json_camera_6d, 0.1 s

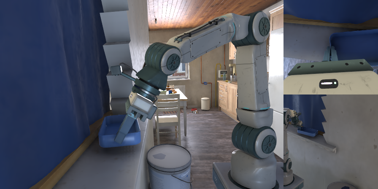R -55 107 466, -48 87 7, -11 -14 98, 2. Camera 219, -5 -99 -15
{"arm": {"position": [-0.055, 0.107, 0.466], "rotation": [-0.871, -0.465, -0.159, -0.106, -0.138, 0.985], "gripper": 0.002}}

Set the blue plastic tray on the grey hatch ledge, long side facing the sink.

{"arm": {"position": [-0.057, 0.107, 0.463], "rotation": [-0.869, -0.471, -0.149, -0.093, -0.140, 0.986], "gripper": 0.000}}
